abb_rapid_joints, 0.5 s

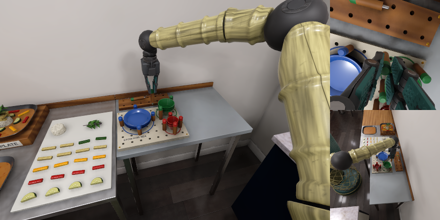R joints 120 16 57 81 -57 -74 42, 834 13 134, 0 0 -100, 17 -99 0, 15. Torso joints 569. Base. Head -4 39. Camera 135 -7 551, 78 -5 -63, -7 -100 0
MoveAbsJ [120.2,15.8,57.0,81.0,-56.5,-73.8,41.8], vmax, fine, tool0;
g_MoveTo 15.4;
Set_torso [569.3];
Set_base [0.0,0.0,0.0];
Set_head [-4.0,39.0];

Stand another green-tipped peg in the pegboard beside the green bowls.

MoveAbsJ [119.8,17.5,55.8,83.6,-57.5,-72.1,42.2], vmax, fine, tool0;
g_MoveTo 0.0;
